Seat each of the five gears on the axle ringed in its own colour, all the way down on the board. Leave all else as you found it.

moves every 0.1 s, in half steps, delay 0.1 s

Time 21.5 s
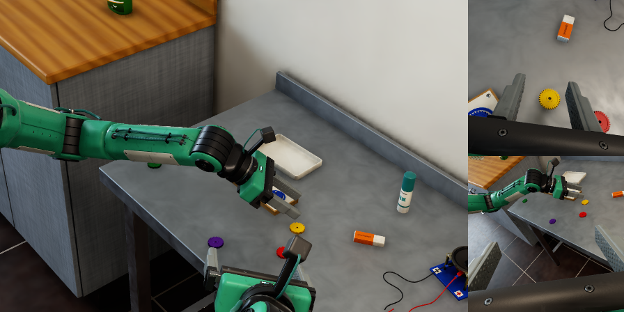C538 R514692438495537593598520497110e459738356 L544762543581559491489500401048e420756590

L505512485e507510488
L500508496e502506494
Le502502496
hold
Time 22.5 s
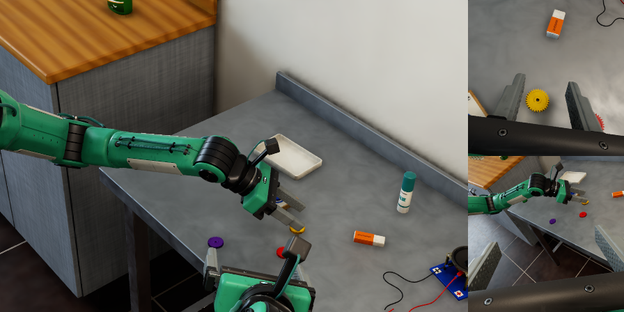C538 R514692438495537593598520497110e459738356 L544767542581558490488500401048e420756590

L497526503e498490510
L496516498
L498508499
hold
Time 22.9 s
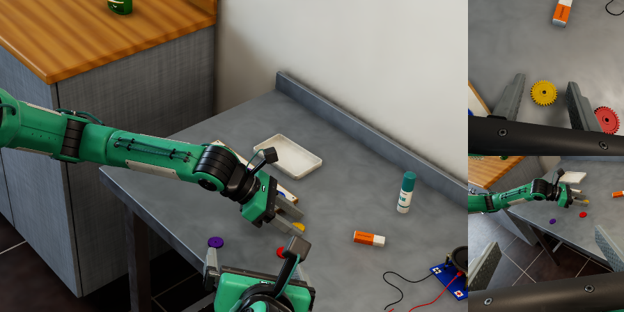C538 R514692438495537593598520497110e459738356 L544772543581558490488500401048e419755591

hold
L498498499503500499474
hold
L498498499500500500500
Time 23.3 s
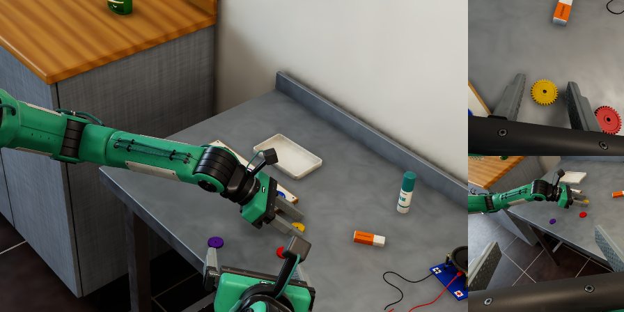C538 R514692438495537593598520497110e459738356 L544772543581558491488501401031e419755591

hold
hold
hold
L495478507500498500500
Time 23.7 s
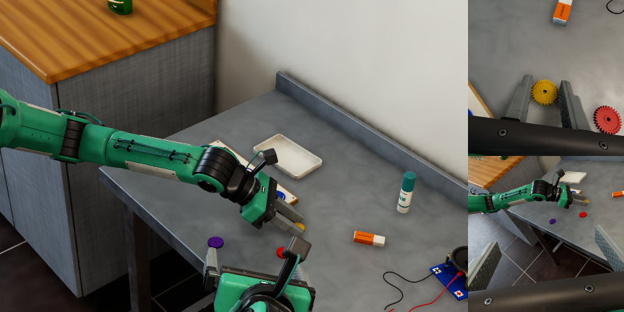C538 R514692438495537593598520497110e459738356 L544772543581558490488500401031e419755591

L488456517500494500500
L474446541500490500500
L461450566500484500500e467470536
L454462582500480500500e453470538
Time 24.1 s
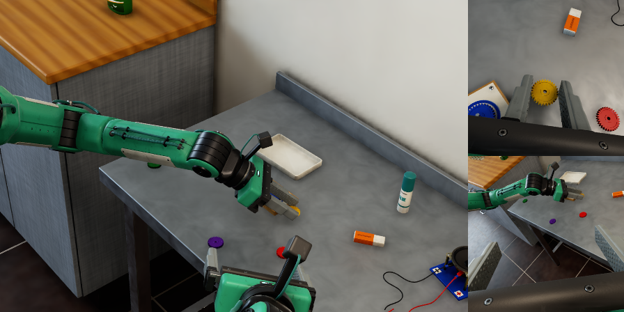C538 R514692438495537593598520497110e459738356 L539762552581558497496500400031e415749597

L449478587500480500500e442470538
L450492585500482500500e439470535
L454504580500484500500
L466514557503488499500
